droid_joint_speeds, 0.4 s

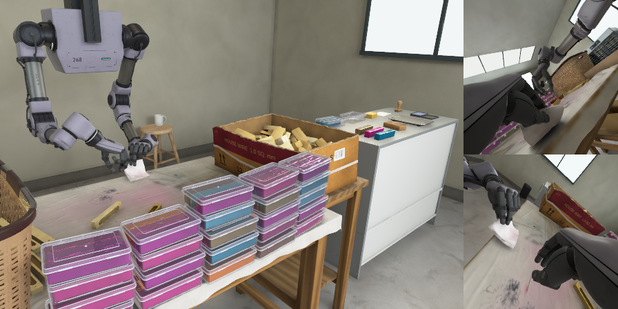R joints 10 3 89 -136 89 103, 437 -72 91, 2 9 -100, 17 98 9, 14, tips 15 32 124, 22 61 125, 5 61 125, -11 40 66, -27 37 60. L joints -30 -8 83 -63 53 41, 314 46 48, 61 -53 -58, -44 39 -81, 0, tips 15 -36 126, 21 -52 126, 5 -50 127, -11 -40 66, -27 -38 60. Torso joints 432. Base. Camera 1687 -550 589, -73 61 -32, 63 77 2

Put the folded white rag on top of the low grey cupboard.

[0.08, 0.16, 0.11, 0.22, 0.13, 0.14, 0.85, 0.000, 0.000, 0.000, 0.000, 0.000, 0.000, 0.000, 0.000, 0.000, 0.000, 0.000, 0.000, 0.000, 0.000, 0.000, 0.18, 0.29, 0.49, -0.74, 0.07, 1.03, 1.00, 0.003, -0.027, -0.010, 0.000, 0.009, -0.004, 0.000, 0.014, -0.008, 0.000, 0.000, -0.008, 0.000, 0.000, -0.008, 0.000, 0.000, 0.000, 0.000]
